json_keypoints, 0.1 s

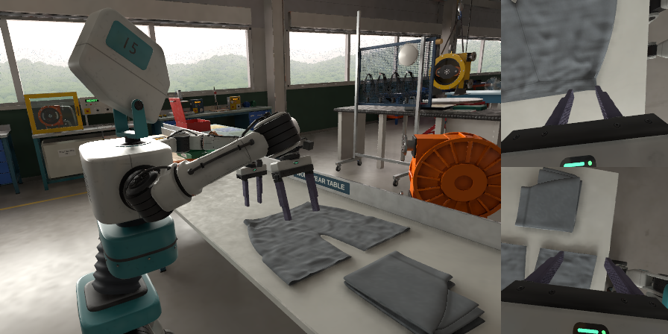R 490 -232 1027, 0 -31 -95, -100 -1 0, 101. L 574 199 910, 0 0 -100, -100 0 0, 54. Base. Camera -101 -939 1417, 49 83 -25, 85 -52 -5
{"right": {"points": [489.6, -195.0, 1140.7, 550.6, -231.8, 1026.8, 429.5, -232.6, 1026.5]}, "left": {"points": [574.3, 199.7, 1029.6, 537.1, 199.1, 909.7, 610.9, 199.3, 909.5]}, "base": [0.0, 0.0, 0.000]}

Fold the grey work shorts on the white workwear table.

{"right": {"points": [482.4, -198.9, 1114.4, 536.1, -227.2, 997.8, 428.7, -227.9, 998.0]}, "left": {"points": [575.6, 200.3, 1021.6, 538.3, 199.8, 901.7, 612.2, 200.0, 901.5]}}
